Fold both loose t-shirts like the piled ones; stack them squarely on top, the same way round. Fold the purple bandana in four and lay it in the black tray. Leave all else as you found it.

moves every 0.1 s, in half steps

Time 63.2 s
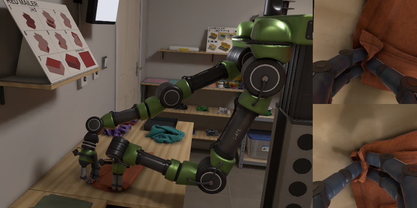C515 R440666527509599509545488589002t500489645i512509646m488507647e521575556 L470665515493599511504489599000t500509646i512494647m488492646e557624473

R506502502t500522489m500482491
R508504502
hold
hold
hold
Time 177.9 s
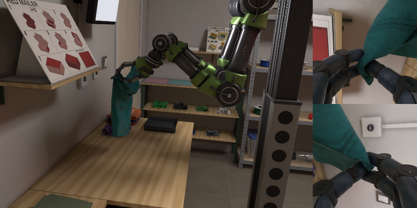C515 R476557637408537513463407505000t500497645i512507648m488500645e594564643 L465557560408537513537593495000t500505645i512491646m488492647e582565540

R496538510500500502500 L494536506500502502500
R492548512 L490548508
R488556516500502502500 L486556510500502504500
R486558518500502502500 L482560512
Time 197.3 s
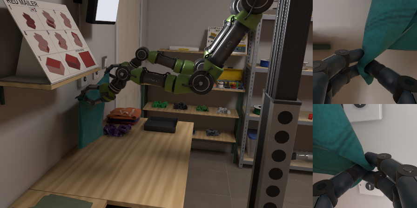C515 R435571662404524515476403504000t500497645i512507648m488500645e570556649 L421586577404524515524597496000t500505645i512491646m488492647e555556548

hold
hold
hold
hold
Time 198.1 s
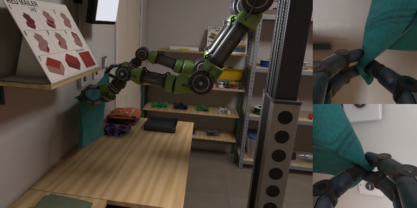C515 R435571662404524515476403504000t500497645i512507648m488500645e570556649 L421586577404524515524597496000t500505645i512491646m488492647e555556548

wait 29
R504502498 L502502500
R504510498 L504510498
R506522498 L506520498
R508530496 L510528496
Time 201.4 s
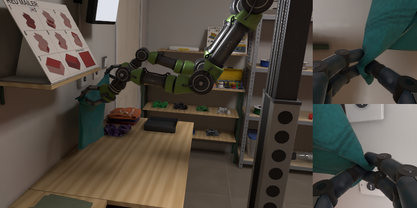C515 R435573662404524515476403504000t500497645i512507648m488500645e570556649 L422587577404524515524597496000t500505645i512491646m488492647e555556548

R514536494 L516534494
R522538493 L526536493
R534534491500502500500 L536532489
R544528489 L544526489
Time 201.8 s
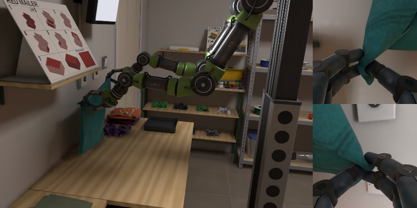C515 R438579661404524515476403504000t500497645i512507648m488500645e574557649 L424593576404524515524597496000t500505645i512491646m488492647e558558547

R550518487 L550518487
R554514487500500500500 L550512487500500500500
R556512488500500498500 L552510487500500498500
R556510488500500496500 L550506487500500496500
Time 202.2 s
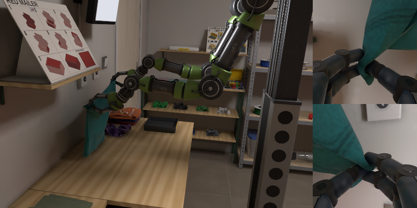C515 R446582659404524515476403504000t500497645i512507648m488500645e581561648 L432596575404525515524597496000t500505645i512491646m488492647e565561546

R556510488 L550506489
R556508488500500496500 L548506489498500496500
R554510487500500496500 L548508489498500496500
R554512487498500496500 L546510489498500496500
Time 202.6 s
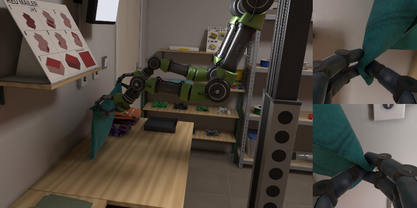C515 R454583658405527516474404504000t500497645i512507648m488500645e589563647 L439597573405527515527596496000t500505645i512491646m488492647e572563544

R554516487498500496500 L546512489500500496500
R552518487498500496500 L544514489500500496500
R552520489500500496500 L544516489500500496500
R552522489500500496500 L542518491498500496500
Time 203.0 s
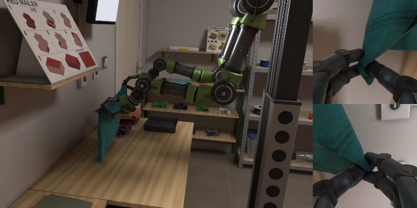C515 R462586656406529515471404505000t500497645i512507648m488500645e596565647 L446599571406530515529596496000t500505645i512491646m488492647e578565542

R550524489500500496500 L542518491498500496500
R550524489498500496500 L542520491
R550526489498500496500 L542520491500500496500
R550524489500500496500 L542520491500500496500
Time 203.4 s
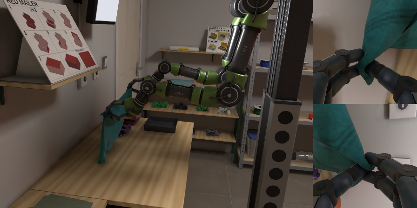C515 R470590654406531515469405505000t500497645i512507648m488500645e603566646 L453603570406532515531595495000t500505645i512491646m488492647e583566541

R550526489500500496500 L542520491500500496500
R550526489500500496500 L542520491500500496500
R550528489498500496500 L542522491500500496500
R548528491498500496500 L540524491498500496500
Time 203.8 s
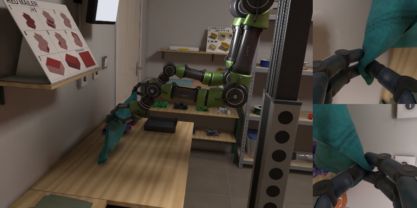C515 R478595652407534515467406505000t500497645i512507648m488500645e610567646 L459606568407534515534594495000t500505645i512491646m488492647e589566540

R548530491 L540524491498500496500
R548530491500500496500 L540524491
R548530491500500496500 L540524491500500496500
R548530489500500496500 L540524491500500496500
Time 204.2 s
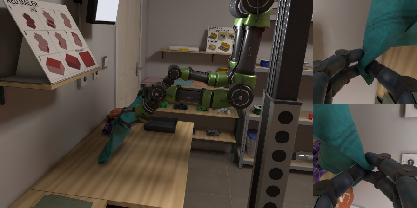C515 R485600651408536515465407506000t500497645i512507648m488500645e617567646 L465610567408536514535593494000t500505645i512491646m488492647e594567538

R546530491500500496500 L540524491500500496500
R546532491500500496500 L540526491
R546532491498500496500 L538526491500500496500
R546532491498500496500 L540526491
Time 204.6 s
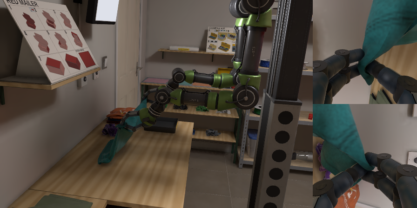C515 R492605650409538515463407506000t500497645i512507648m488500645e623567647 L471615566409538514537593494000t500505645i512491646m488492647e599567537

R546530491 L538524491498500496500
R548530491500500496500 L540524491498500496500
R548532491500500496500 L540524491498500496500
R546532491500500496500 L540524491500500496500
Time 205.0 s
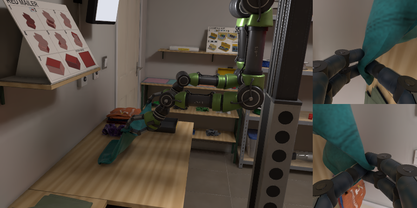C515 R499610648410540515461408506000t500497645i512507648m488500645e629566647 L477619564409540514540592494000t500505645i512491646m488492647e603567536

R546532491498500496500 L540526491500500496500
R546532491498500494500 L538524491500500496500
R546532489 L540526491498500494500
R546532489500498494500 L540524491
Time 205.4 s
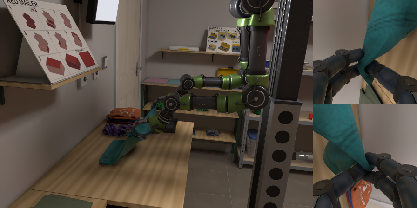C515 R506615647411542515458409507000t500497645i512507648m488500645e634565648 L483623563411542514542591494000t500505645i512491646m488492647e608566535

R544532489 L540526491498500494500
R546534491498500494500 L540526489
R546534491 L538524489500500494500
R546534491498500494500 L538524489
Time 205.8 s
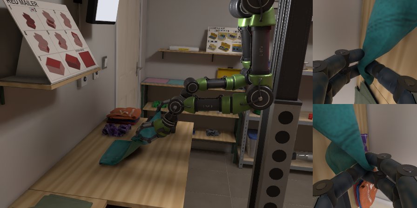C515 R513621645412545514456411507000t500497645i512507648m488500645e638564649 L489627562412545514544589493000t500505645i512491646m488492647e611566534

R546532491 L540524491500500494500
R546532491500500494500 L540524491
R546532491 L540524491498500494500
R546532491500500494500 L542524491
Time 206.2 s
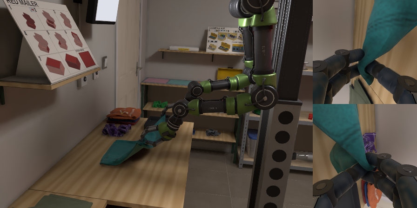C515 R520626644413547514453412507000t500497645i512507648m488500645e643563651 L495631560413548514547588493000t500505645i512491646m488492647e615565533

R546530491 L542522493498500494500
R548530493498500494500 L542522493
R548528491 L542522493500500494500
R548530493498500496500 L544522493
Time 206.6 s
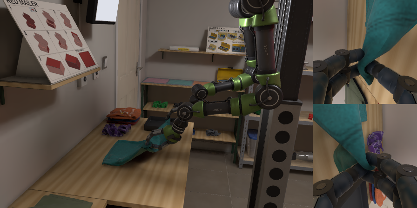C515 R527631643415550514451413508000t500497645i512507648m488500645e646561653 L501635559414550513550587492000t500505645i512491646m488492647e619564531

R548528491498500496500 L544520493498500496500
R548528491498500494500 L546520493498500496500
R550528491 L544518493498500496500
R550526493500500496500 L546520493500500494500
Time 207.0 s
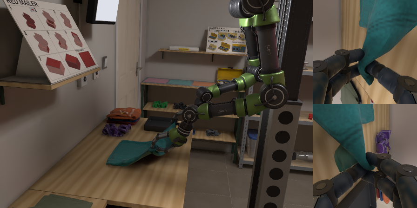C515 R534635642416552514449415509000t500497645i512507648m488500645e650560656 L508638558416552513551585492000t500505645i512491646m488492647e624563530

R550526493500498496500 L546518493
R550526493500498494500 L546518491500500494500
R546524493 L544516491
R542520493498500496500 L538514493498500496500
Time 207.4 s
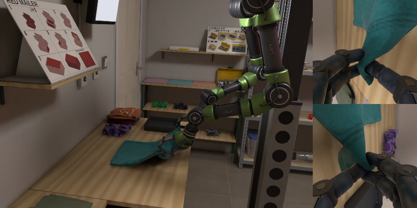C515 R542640640417554513446416508000t500497645i512507648m488500645e653558659 L516641557417555513554584492000t500505645i512491646m488492647e628561528

R534516495 L532512495
R524512495 L524508497
R516508496500500498500 L516506498
hold
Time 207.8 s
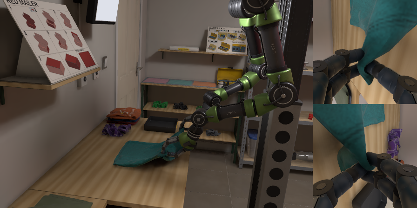C515 R547642640418555513445417509000t500497645i512507648m488500645e654557662 L520643556418556513555583491000t500505645i512491646m488492647e630560527

hold
hold
hold
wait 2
R498500500
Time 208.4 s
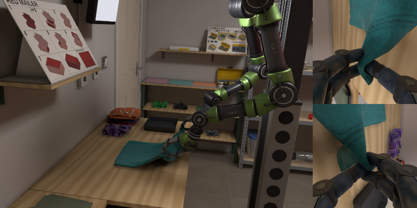C515 R547642639418556513445417509000t500497645i512507648m488500645e654557662 L520643556418556513555583491000t500505645i512491646m488492647e630560527

hold
hold
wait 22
R498502502 L496500500
R494502504 L490502500
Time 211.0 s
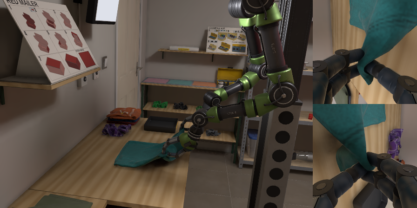C515 R547643639418556513445417509000t500497645i512507648m488500645e654557662 L520643556418556513555583491000t500505645i512491646m488492647e630560527

R486506506 L484504500
R480508507 L478506501
R474512507 L474510501
R472514507 L468512503
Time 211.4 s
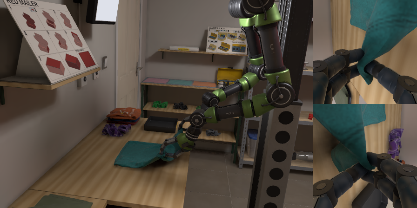C515 R544644641418556513445417509000t500497645i512507648m488500645e653558659 L517644556418556513555583491000t500505645i512491646m488492647e628561528

R470518507 L468516503500500498500
R470520509500500498500 L468516503
R470522509 L468520501
R472522507500500496500 L470522501500500496500
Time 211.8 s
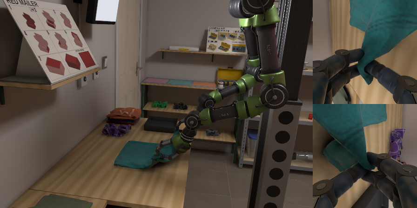C515 R540647642418556513445417509000t500497645i512507648m488500645e649560655 L512647557418556513556583491000t500505645i512491646m488492647e623563530

R472524507498500496500 L470524503500500496500
R474524505498500494500 L474524503500500494500
R474526505498500494500 L474526503500500494500
R478528505500500492500 L478528501498500492500
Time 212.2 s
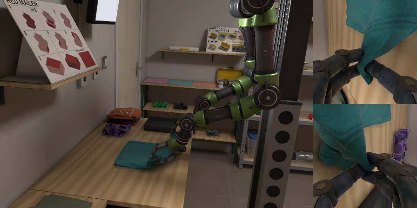C515 R535651643420558513442419509000t500497645i512507648m488500645e644562652 L507651557420558513558581491000t500505645i512491646m488492647e617565532

R480530505500500492500 L480530501498500492500
R482532504498500492500 L482532502498500492500
R484532504498500492500 L484532502498500490500
R486532504498500490500 L486532502498500490500
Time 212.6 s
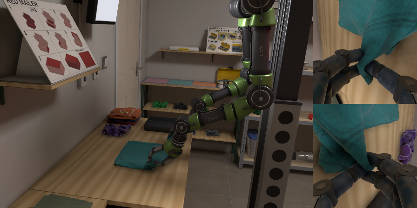C515 R532656644422562512439421510000t500497645i512507648m488500645e638564650 L504656557422562512561579491000t500505645i512491646m488492647e610566534

R488530502498500490500 L488532500498500490500
R492528502498500490500 L490528500498500490500
R496524502498500492500 L494524500
R498518502 L496516500500500494500
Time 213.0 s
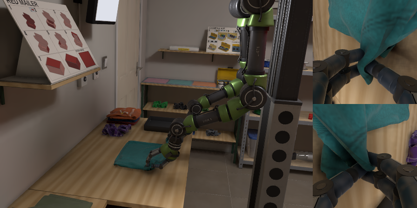C515 R530661644426566512435425510000t500497645i512507648m488500645e633565649 L502661558426566512565575490000t500505645i512491646m488492647e605567536

R498510500500500496500 L500510500
L500504500500500498500
hold
R502500500 L502500500
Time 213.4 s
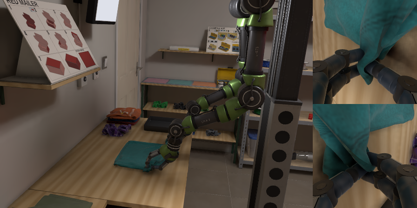C515 R530662644427567512434426510000t500497645i512507648m488500645e631565648 L502662558427567512566574490000t500505645i512491646m488492647e603567536

hold
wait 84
R504498498500500502500 L504498498
R508496498 L508496498500500502500
R514494496500500504500 L516494496
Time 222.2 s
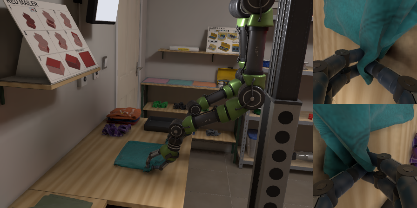C515 R530662644426567512434425510000t500497645i512507648m488500645e632565649 L503662557427567512566574490000t500505645i512491646m488492647e603567536

R520492497 L522492497500500504500
R526492495500500504500 L526490495500500504500
R528490495500500504500 L532490493500500506500
R532492493500500504500 L532490493
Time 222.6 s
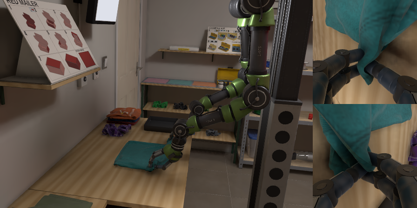C515 R534661643425565512436424510000t500497645i512507648m488500645e635565650 L507661557425565512564576490000t500505645i512491646m488492647e608566535

R532494493500498504500 L534494493
R532496493 L534496493
R534498495 L536498493
R534498493 L536498493
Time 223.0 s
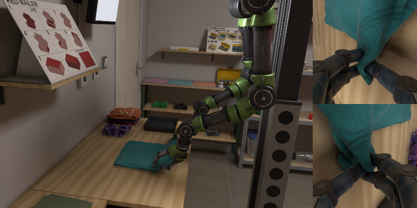C515 R539660642424564511437423510000t500497645i512507648m488500645e640563651 L512660556425565512564576490000t500505645i512491646m488492647e613565533

R534500493 L536500493
R534498493 L536500493
R534500493 L534498493
R534500495 L534500493
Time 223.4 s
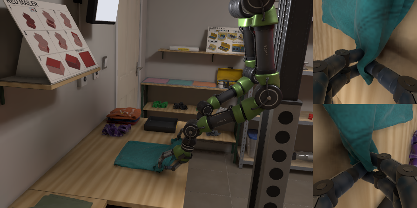C515 R544660641424564511437423510000t500497645i512507648m488500645e644562653 L517660555425565512564576490000t500505645i512491646m488492647e618564532

R532500495 L534500493
R532500493 L534500493
R534500493 L536500493
R532504493500500498500 L534504493
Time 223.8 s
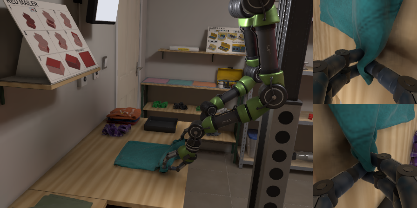C515 R549660640424564511437423510000t500497645i512507648m488500645e647561656 L523660553425565512564576490000t500505645i512491646m488492647e623563531

R530506495 L534508493500500498500
R528510495500500496500 L528510495500500496500
R524512495500500496500 L526510495
R520510497498500496500 L520510497498500496500
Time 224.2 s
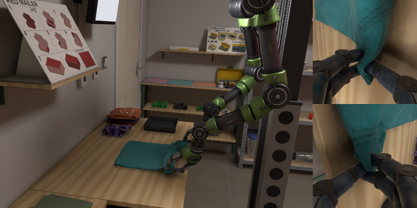C515 R554662639425565511435424510000t500497645i512507648m488500645e648560659 L527662553426566512565575490000t500505645i512491646m488492647e625562530

R514508496498500496500 L516508496498500496500
hold
R504502498500500498500
hold
hold
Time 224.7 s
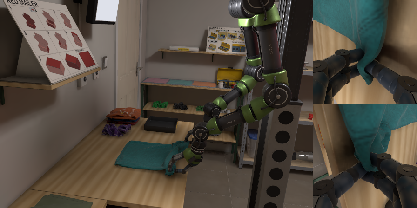C515 R555663639426567511434425510000t500497645i512507648m488500645e648560659 L529663552427567511566574489000t500505645i512491646m488492647e626562530

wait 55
R502496500500500498500t500520488i500479489m500489494 L502496500t500479488i500514494m500518492
R502494500t500508494i500491494m500499498 L502494500500500498500t500491493i500506497m500508495
R502492500500500496500t500489499i500508499m500512501 L502492500500500496500t500509499i500493500m500493499
R502490500500500496500t500481501i500514499m500518502 L502490500500500496500t500519500i500486501m500485500
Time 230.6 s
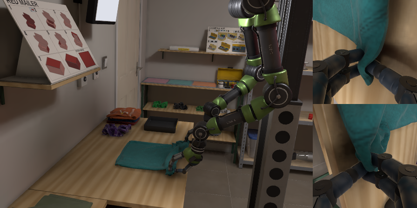C515 R555662639427568511433426510000t500496644i512508647m488502644e648560659 L529662552427568511567574489000t500507644i512490645m488491646e626562530

R504490500498500496500t500481501i500518499 L504490500500500496500t500520501i500484502m500483501
R504490500498500496500t500485501i500512499m500515501 L506492498500500496500i500490501m500488501
R506492498t500493500i500506500 L506492498498500496500t500505500m500495500
R506494498500500496500m500506500 L506492498498500496500i500499500m500499500
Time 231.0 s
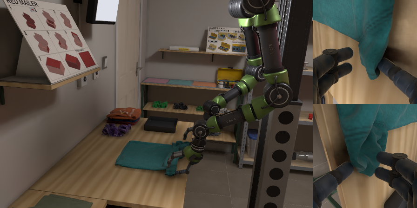C515 R556661639429569510432428511030t500475645i512524646m488521646e649559659 L530661552429569511568572489033t500526645i512476647m488476647e627562530

R508494498 L506492500t500499500
R508494498500500496500 L508494498500500496500
R514494500i500499500 L514494496
R522492501 L522492493
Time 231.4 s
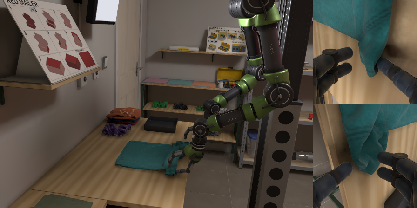C515 R557660639430571511430429511032t500475645i512524647m488524646e650559660 L531660552430571511570571489032t500525645i512476647m488476647e628562529

R536488501 L534490489
R544482499498502498500 L542482487500500498500
R536464499494506496500 L536464491504494494500
R518448498488510494500 L524446495508488490500
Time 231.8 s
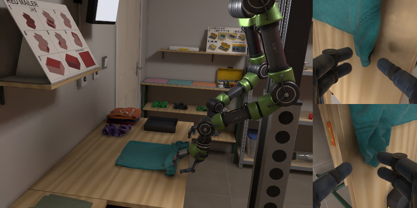C515 R563657639431572511429430512032t500475645i512524647m488524646e654557664 L537657550431572511571570490032t500525645i512476647m488476647e633559528

R496436498482518494500 L508436500516480488500
R480432497476526495500 L496434506522474487500
R470436497472530495500 L488436508526470487500
R464438497470532495500 L484440510526468487500
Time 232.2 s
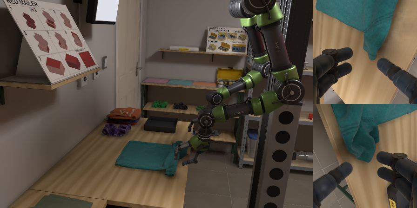C515 R562647638435575510430435528032t500475645i512524647m488524646e659555660 L537647551435575510576565506032t500525645i512476647m488476647e637558530

R462442497470534495500 L482444512526468487500
R460444497470534495500 L480446511526466487500
R458448497472534493500 L478448513526466487500
R454452497472534493500 L474450513526466485500
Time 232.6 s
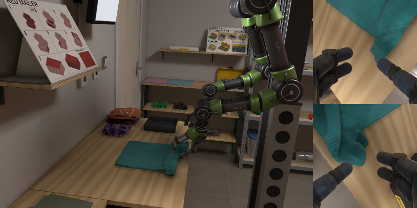C515 R556639638439579510435443551032t500475645i512524647m488524646e659556652 L534639552439578509577557529032t500525645i512476647m488476647e636558533

R450454497472534491500 L468454515524466483500
R446456497472536491500 L464456515522466483500
R442456496474536489500 L458456517522466483500
R440458494474536489500 L456458517522464483500
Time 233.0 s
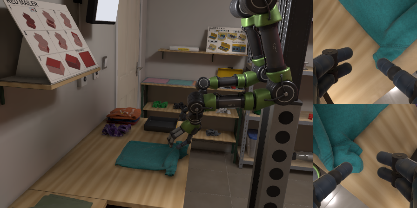C515 R548632637445583509444455570032t500475645i512524647m488524646e653559648 L529632555445583508574545550032t500525645i512476647m488476647e631561535

R436458494474536489500 L449460519520464483500
R436460494476536489500 L447460519520464483500
R434462494476536487500 L445462521519464480500
R432464494478536487500 L443464520519464480500
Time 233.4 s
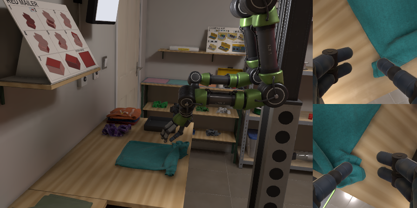C515 R538625636452587508457469585032t500475645i512524647m488524646e643563646 L521625558451587507566531568032t500525645i512476647m488476647e622564536

R430466494478538487500 L439466522517462480500
R430468494478538487500 L439466522517462480500
R430468494478538487500 L439468522515462480500
R432470494480538487500 L439468522514462482500
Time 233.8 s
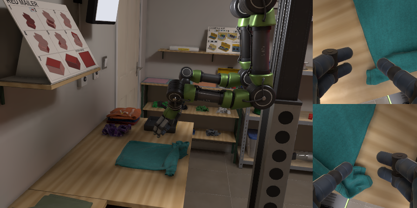C515 R527621635460591507474482595032t500475645i512524647m488524646e631565646 L512620561460591506553518583032t500525645i512476647m488476647e611566536

R432470494482538488500 L439470522514462482500
R432472494482540486500 L441472522514460482500
R432472492482540488500 L441472522512460482500
R432472492484540488500 L441472522510460482500
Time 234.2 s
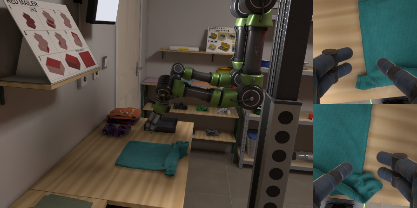C515 R516616634468595505495493600032t500475645i512524647m488524646e619567646 L502616564468595505535507593032t500525645i512476647m488476647e600567537

R432472492484540488500 L441472524510460482500
R432474494486540486500 L441474524508460482500
R430476494486542486500 L441474524508460484500
R430476494488542486500 L441476524506460484500
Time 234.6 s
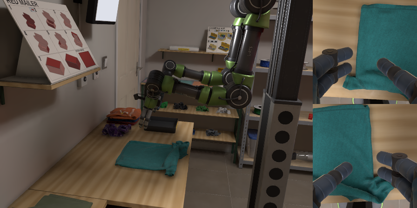C515 R505612633477597504516500599032t500475645i512524647m488524646e607567647 L493612568477597503514500599032t500525645i512476647m488476647e589566538

R430476492488542486500 L441476526506458484500
R430476492490542486500 L439478526506458482500
R428478492490542486500 L439478526504458482500
R428480492492540486500 L437480526504458484500
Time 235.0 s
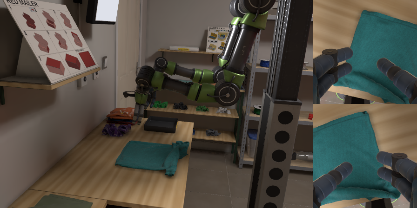C515 R494609632486599503539503592032t500475645i512524647m488524646e594565646 L483609572486599502491496600032t500525645i512476647m488476647e578565540

R426480492492540486500 L437480528502458484500
R428482492492540486500 L437482528502460484500
R432482492494540486500 L441482526500462486500
R440486494496536488500 L447486525500466486500
